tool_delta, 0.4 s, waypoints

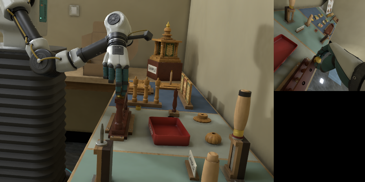R -39 185 774, 0 100 0, 10 0 -99, 20, tips 15 28 124, 24 64 125, 6 63 124, -10 40 62, -21 39 56. Base. Camera 1117, 2 23 97, 100 -7 0

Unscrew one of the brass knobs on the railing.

R500501500500500396485t502516496i498491498m500495498r500500496l500500497 B500500500
